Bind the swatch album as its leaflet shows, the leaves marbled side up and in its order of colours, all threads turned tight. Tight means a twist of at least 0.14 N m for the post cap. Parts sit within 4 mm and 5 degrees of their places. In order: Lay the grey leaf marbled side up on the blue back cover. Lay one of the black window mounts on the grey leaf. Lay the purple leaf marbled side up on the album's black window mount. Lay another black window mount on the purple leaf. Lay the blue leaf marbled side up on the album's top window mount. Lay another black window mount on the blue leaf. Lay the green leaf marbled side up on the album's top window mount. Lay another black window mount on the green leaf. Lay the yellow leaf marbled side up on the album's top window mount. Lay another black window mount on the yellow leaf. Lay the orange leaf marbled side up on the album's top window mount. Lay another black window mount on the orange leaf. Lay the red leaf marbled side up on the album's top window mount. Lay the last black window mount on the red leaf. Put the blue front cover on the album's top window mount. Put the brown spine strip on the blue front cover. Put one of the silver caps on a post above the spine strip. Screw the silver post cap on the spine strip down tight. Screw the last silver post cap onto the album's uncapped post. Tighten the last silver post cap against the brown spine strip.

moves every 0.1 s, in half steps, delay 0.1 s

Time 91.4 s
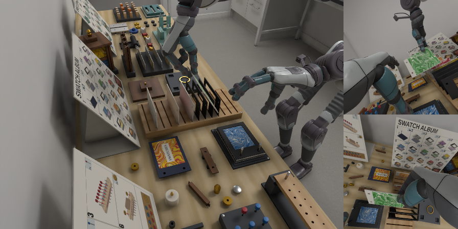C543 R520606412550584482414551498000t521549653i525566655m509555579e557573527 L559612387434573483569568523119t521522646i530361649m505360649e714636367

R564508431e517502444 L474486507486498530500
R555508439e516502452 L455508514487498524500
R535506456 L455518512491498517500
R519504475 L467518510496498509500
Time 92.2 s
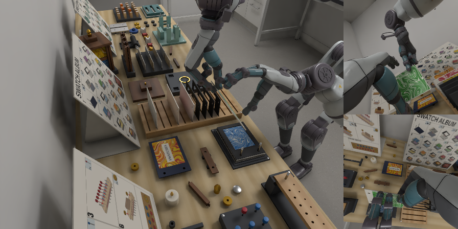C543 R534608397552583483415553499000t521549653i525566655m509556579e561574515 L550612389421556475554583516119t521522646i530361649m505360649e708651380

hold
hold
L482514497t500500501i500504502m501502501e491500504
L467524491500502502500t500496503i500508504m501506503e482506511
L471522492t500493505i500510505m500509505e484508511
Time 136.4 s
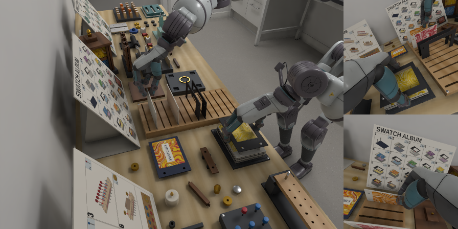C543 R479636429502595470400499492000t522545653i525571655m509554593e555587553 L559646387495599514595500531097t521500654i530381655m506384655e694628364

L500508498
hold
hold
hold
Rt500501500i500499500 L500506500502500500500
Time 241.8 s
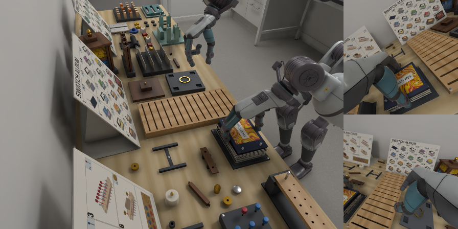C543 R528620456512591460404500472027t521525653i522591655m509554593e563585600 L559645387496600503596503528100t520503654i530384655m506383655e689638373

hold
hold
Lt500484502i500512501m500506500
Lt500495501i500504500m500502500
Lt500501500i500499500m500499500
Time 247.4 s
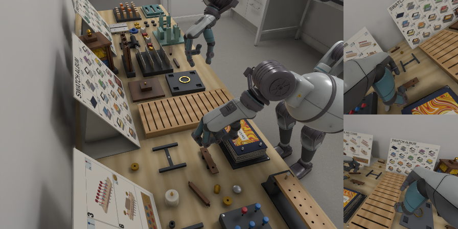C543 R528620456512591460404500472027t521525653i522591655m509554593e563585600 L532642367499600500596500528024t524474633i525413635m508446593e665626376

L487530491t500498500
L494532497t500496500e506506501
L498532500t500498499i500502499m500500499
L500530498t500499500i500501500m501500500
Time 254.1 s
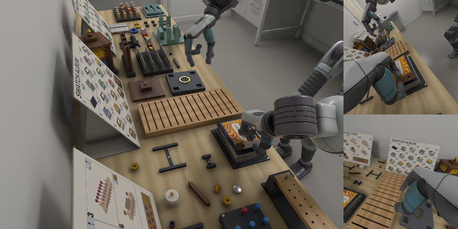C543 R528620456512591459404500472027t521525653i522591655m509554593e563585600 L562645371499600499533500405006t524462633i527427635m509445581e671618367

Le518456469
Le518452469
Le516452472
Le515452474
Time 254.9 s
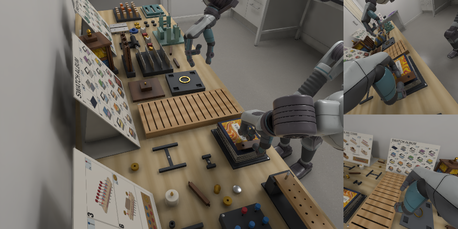C543 R528620456512591460404500472027t521525653i522591655m509554593e563585600 L562645371500600499533499405006t524462633i527427635m509445581e676596355

Le505452485
Le505452487
Le500454490
Le500450492
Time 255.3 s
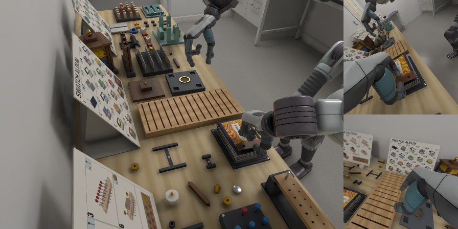C543 R528620456512591459404500472027t521525653i522591655m509554593e563585600 L562644371499600499533499405006t524462633i527427635m509445581e677586353

Le502450492
Le499454494
hold
hold
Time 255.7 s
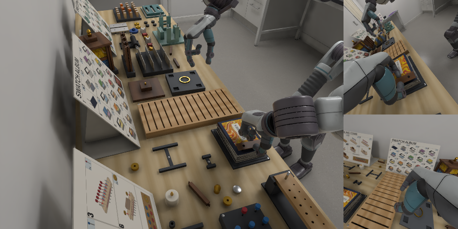C543 R528620456512591459404500472027t521525653i522591655m509554593e563585600 L562644372499600499533500405006t524462633i527427635m509445581e677577352

hold
L500500498
hold
Lt501495498
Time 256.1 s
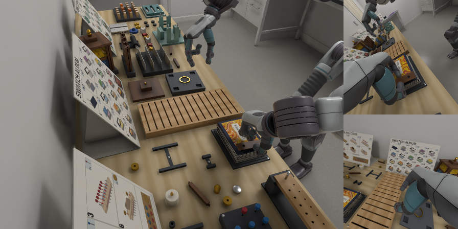C543 R528620456512591459404500472027t521525653i522591655m509554593e563585600 L563645371499600499533500405006t524462633i527427635m509445581e677577351

L499502504t502492497i501505499
L501506506500498500500m500500499
L501506506t501491496i501506498m500499498
L500504502
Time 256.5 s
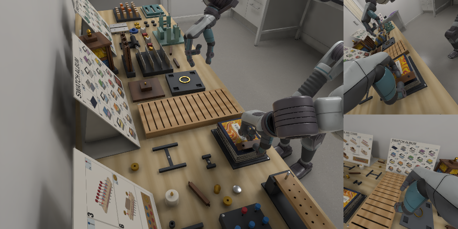C543 R528620456512591459404500472027t521525653i522591655m509554593e563585600 L563645372499600499533500406005t524462634i527427635m509445580e677578351

L500506502
L499506504
L497506504
L496506501
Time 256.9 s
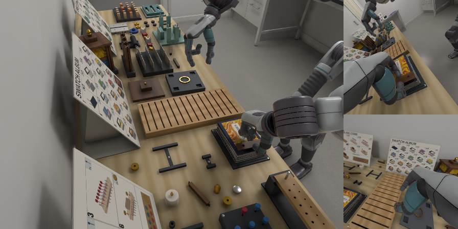C543 R528620456512591459404500472027t521525653i522591655m509554593e563585600 L562645372499600499533500406006t524462634i527428634m509444579e677578352

L496506497e496496501
L499508496
L501506496
L505502497
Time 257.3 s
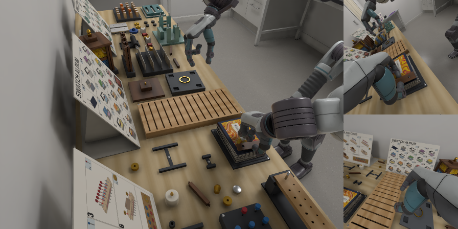C543 R528620456512591460404500472027t521525653i522591655m509554593e563585600 L562646372499600499533500406006t524462634i527428635m509444579e677577352

L506500499
L506500503
L503500505
L499500506
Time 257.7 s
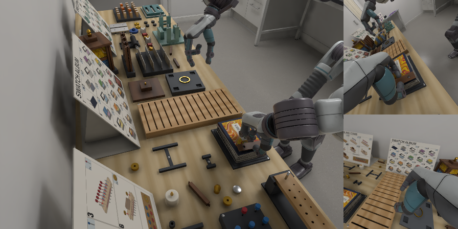C543 R528620456512591460404500472027t521525653i522591655m509554593e563585600 L563646372499600499534500406006t524462634i527428635m509444579e678577351

L497500506
L497502506
L497502504
L498504500
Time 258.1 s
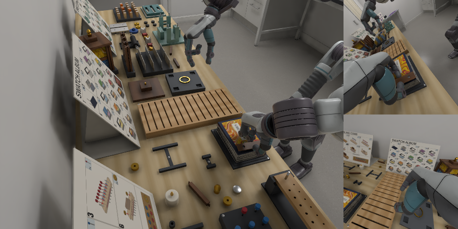C543 R528620455512591460404500472027t521525653i522591655m509554593e563585600 L563647372499600499534500406006t524462634i527428635m509444579e677578351

hold
hold
L500502500
hold
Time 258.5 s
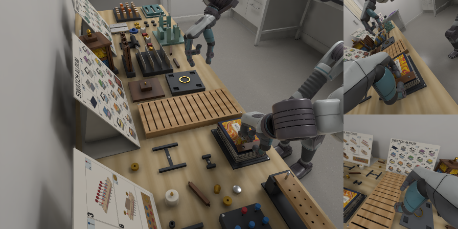C543 R528620456512591459404500472027t521525653i522591655m509554593e563585600 L563647372499600499533500406006t524462634i527428635m509444579e677578352

hold
L498504500
L498506500
L500508500
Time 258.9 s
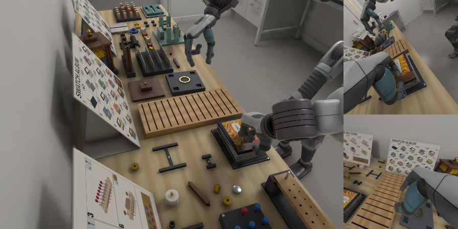C543 R528620456512591459404500472027t521525653i522591655m509554593e563585600 L562647372499600499534500406006t525462634i527428635m509444579e677578352

L500508500
hold
hold
L500502500t500495498i500503500
L500498500t500499500i500501500
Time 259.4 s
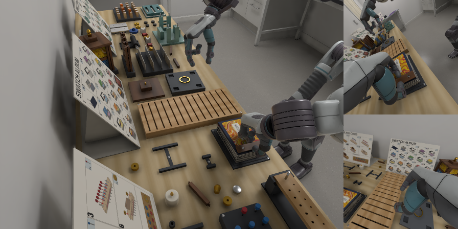C543 R528620456512591459404500472027t521525653i522591655m509554593e563585600 L563647372499600499534500406006t525462634i527428635m509444579e677578352

Lt500501500i500499500
hold
Lt500501499i500499499
L500500500t500502500i500499500
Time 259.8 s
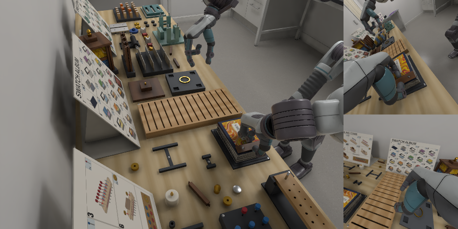C543 R528620456512591459404500472027t521525653i522591655m509554593e563585600 L562647372499600499533500406007t525463634i527427635m509444579e677578352

Lt500505500i499495500
L500496500t500507501i499490500m500501506
L500474500500498500500t500507501i499489500m500500507
L500452498500494500500t500503499m500500507e509472494
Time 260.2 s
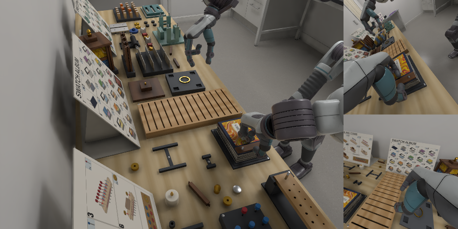C543 R528620456512591460404500472027t521525653i522591655m509554593e563585600 L562645372499600499534500406019t524470634i526417635m509445584e677578351

L497446493500482500500t500500499m500500507
L496454489500470500500m500501506
L495474485502464500500m500501504
L495492485502462500500m500501502
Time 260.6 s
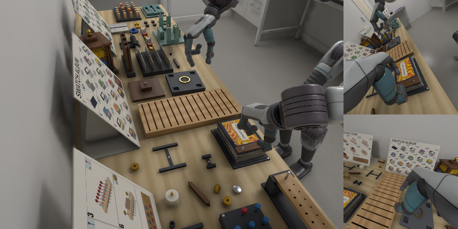C543 R528620456512591459404500472027t521525653i522591655m509554593e563585600 L562636370499600499549499413020t524470633i526414635m509445591e682572349

L495502485500462500500
L495500485500462502500e531486490
L495500485500464502500e528484491
L495498485500464502500e524488492
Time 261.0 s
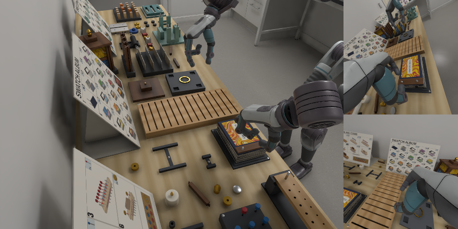C543 R528620456512591459404500472027t521525653i522591655m509554593e563585600 L560636367500600500572500430020t524470633i526414635m509446592e688570347

L494502487500462502500e526488493
L493500484500462502500e522486494
L495500485500462502500e522486494
L495500485500462502500e517484495
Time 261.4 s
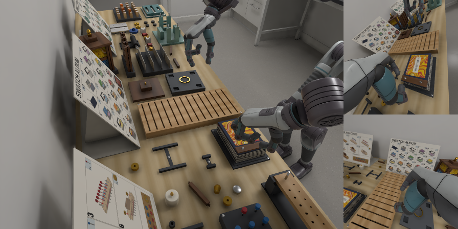C543 R528620456512591459404500472027t521525653i522591655m509554593e563585600 L559636364500600500588500453020t524470633i526414635m509446592e693567346

L495500485500464500500e517484497
L495498485500464502500e511480498
L495500485500462502500e511482498
L494502487500464500500
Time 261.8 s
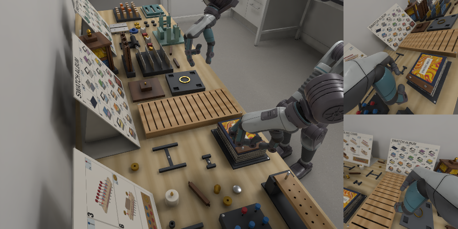C543 R528620456512591460404500472027t521525653i522591655m509554593e563585600 L558636360499600500599501484020t524470633i526414635m509446592e695563345

L496500491500478500500
hold
hold
hold
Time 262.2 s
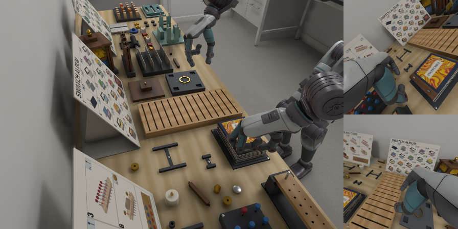C543 R528620456512591459404500472027t521525653i522591655m509554593e563585600 L557636359499600500600501494020t524470633i526414635m509446592e695563345

L499500496500484500500
L496500489500468500500
L493500484498464500500
L493502484498462500500
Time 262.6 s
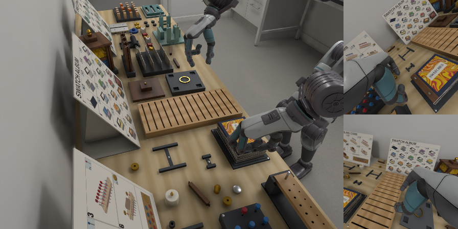C543 R528620456512591459404500472027t521525653i522591655m509554593e563585600 L557635357499600500600501509020t524470633i526414635m509446592e694562346

L495502485500462500500e491488502
L495500485500462500500
L493498484498462500500
L494500487498462500500
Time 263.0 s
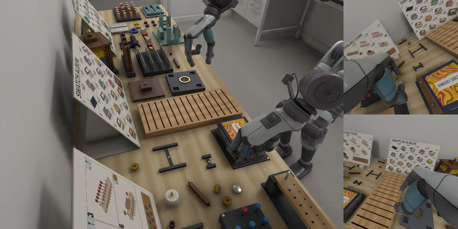C543 R528620456512591460404500472027t521525653i522591655m509554593e563585600 L555636354499600501593500537020t524470633i526414635m509446592e692560346

L494500487498462500500
L493502484498462500500
L493502484500462500500e474498507
L495500485500464500500e470496508
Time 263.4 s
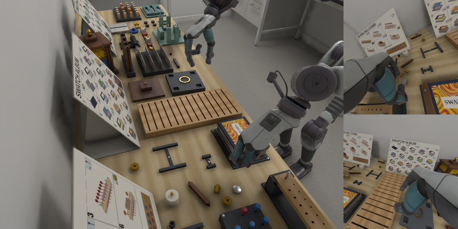C543 R528620456512591460404500472027t521525653i522591655m509554593e563585600 L554636350499600500578500562020t524470633i526414635m509446592e687560347

L495500485498464500500e467494510
L495500485498462500500
L492500486498462498500
L494502487500462498500
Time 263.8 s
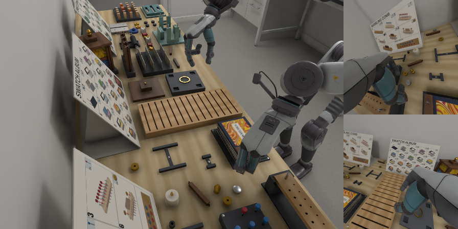C543 R528620456512591460404500472027t521525653i522591655m509554593e563585600 L553635347498600500558501582020t524470633i526414635m509446592e680560350

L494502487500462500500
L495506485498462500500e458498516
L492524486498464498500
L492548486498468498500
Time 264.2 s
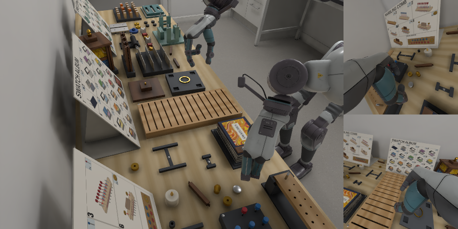C543 R528619456512591460404500472027t521525653i522591655m509554593e563585600 L551637343498600500529500596020t524470633i526414635m509446592e672561353

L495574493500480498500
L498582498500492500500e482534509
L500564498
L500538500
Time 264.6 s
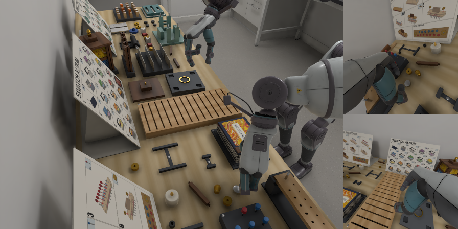C543 R528620456512591460404500472027t521525653i522591655m509554593e563585600 L551652342499600501519500598020t524470633i526414635m509446592e667568355

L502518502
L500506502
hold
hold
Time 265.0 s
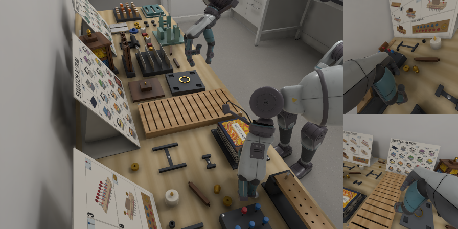C543 R528620456512591459404500472027t521525653i522591655m509554593e563585600 L550655342499600500520500598020t524470633i526414635m509446592e667569355

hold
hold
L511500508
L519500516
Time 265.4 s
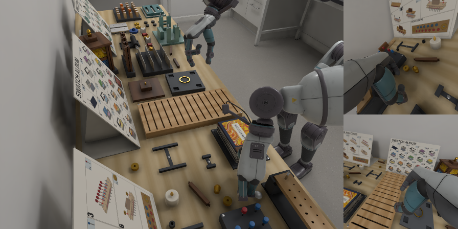C543 R528620456512591459404500472027t521525653i522591655m509554593e563585600 L551655342499600500520500598020t524470633i526414635m509446592e668569355

L520500514
L515500509
L507502505
L502502502500500498500
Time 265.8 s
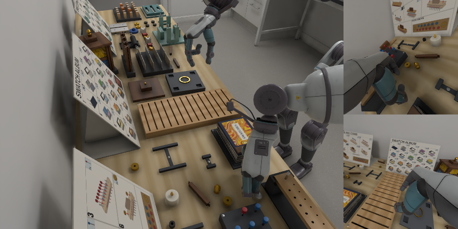C543 R528620456512591459404500472027t521525653i522591655m509554593e563585600 L554655345499600500520500598020t524470633i526414635m509446592e670569354

hold
hold
hold
L511498508
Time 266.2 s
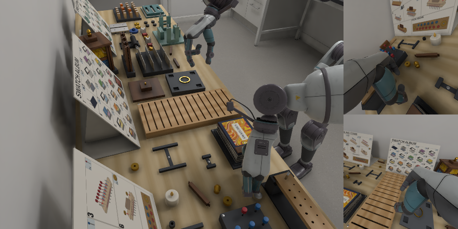C543 R528620456512591459404500472027t521525653i522591655m509554593e563585600 L554655345499600500520500598020t524470633i526414635m509446592e670569354

L521498516e511492494
L520500514
L513500509
L507502504
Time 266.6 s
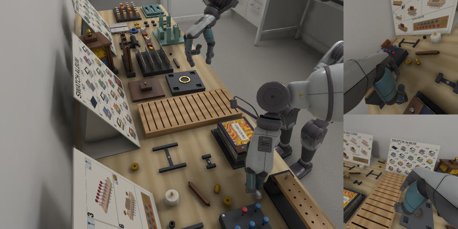C543 R528620456512591459404500472027t521525653i522591655m509554593e563585600 L558655348499600500520500598020t524470633i526414635m509446592e673568353

hold
hold
hold
L513500509
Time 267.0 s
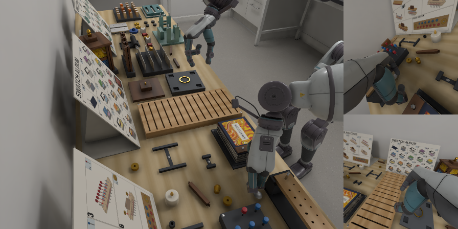C543 R528620456512591459404500472027t521525653i522591655m509554593e563585600 L559655348499600500520500598020t524470633i526414635m509446592e673568352

L522500514
L520500512
L513500509
L507500505
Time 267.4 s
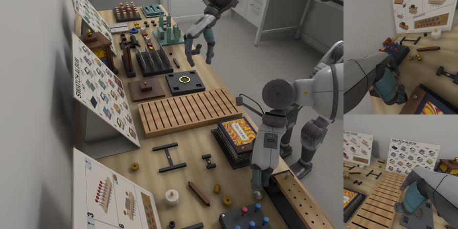C543 R528620456512591459404500472027t521525653i522591655m509554593e563585600 L562655351499600500520500598020t524470633i526414635m509446592e676568351

hold
L500500500
hold
hold
L497498493500492500500
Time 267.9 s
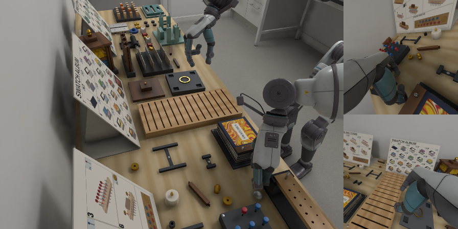C543 R528620456512591459404500472027t521525653i522591655m509554593e563585600 L563655351499600500520500598020t524470633i526414635m509446592e676568351

L497496485500484500500
L494496480500482500500e482496507
L494496480500480500500e480496508
L494496480498478500500e478500510
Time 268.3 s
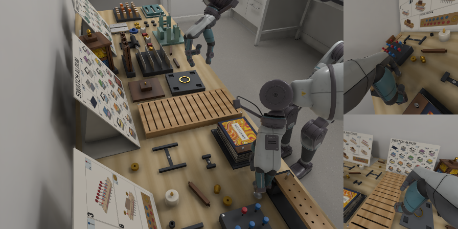C543 R528620456512591460404500472027t521525653i522591655m509554593e563585600 L562654347499600500507500600020t524470633i526414635m509446592e673568353

L496496481498480500500e478502510
L498500477500480500500e484504507
L501500476500478500500e484504507
L507504475500478500500e487506506
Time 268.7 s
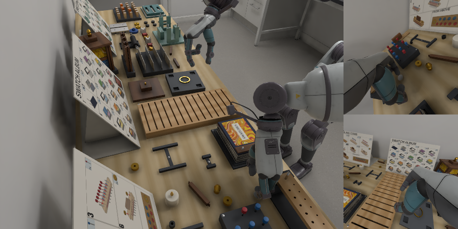C543 R528620456512591460404500472027t521525653i522591655m509554593e563585600 L561654342499600500490500600020t524470633i526414635m509446592e669569354

L509504475500480500500
L508504479498486500500
L505504487498492500500
L503502494500496500500
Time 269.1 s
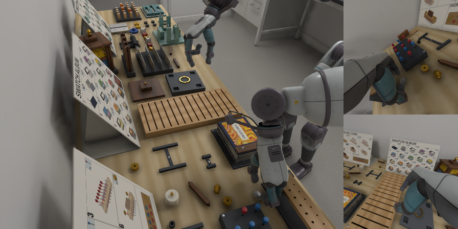C543 R528620456512591460404500472027t521525653i522591655m509554593e563585600 L563655338499600500479500598020t524470633i526414635m509446592e668570355

L502500498500498500500
hold
hold
L500520498
L499536496
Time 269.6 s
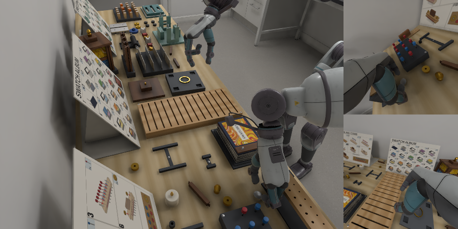C543 R528620456512591459404500472027t521525653i522591655m509554593e563585600 L563655338499600500478500598020t524470633i526414635m509446592e668571355

L499538496
L498522498500500500500
L500512500
hold
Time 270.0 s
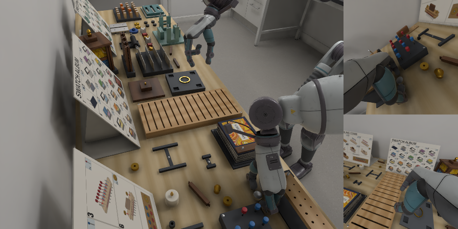C543 R528620455512591460404500472027t521525653i522591655m509554593e563585600 L563662337499600500478500598020t524470633i526414635m509446592e667574355

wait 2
L500502500i499499501
L500504500
L500506500
hold
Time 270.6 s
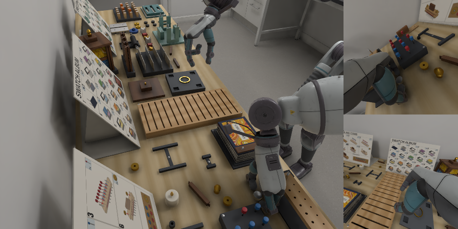C543 R528620456512591459404500472027t521525653i522591655m509554593e563585600 L563662337499600499478501598020t524470633i525414635m509446592e667574356

hold
Lt500497500i500503501
Lt500495500i501504501
Li501504500
Li501504500
Lt500498500i500504501
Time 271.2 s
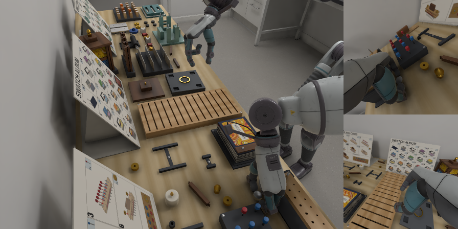C543 R528620456512591459404500472027t521525653i522591655m509554593e563585600 L563662337499600499478501598014t525466633i526418634m509446592e667574356

Li500504501
Lt500498500i500504501
Lt500502500i500500501
Lt500499499i500501500m500500499
Lt500498499i500501499m500501496
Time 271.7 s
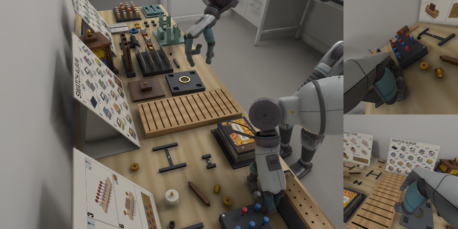C543 R528620456512591459404500472027t521525653i522591655m509554593e563585600 L563662337499600499478500598011t524465633i526422635m509446592e667574356

hold
Lt500497499i500503500m500500496
Lm500500496
Lm500500496
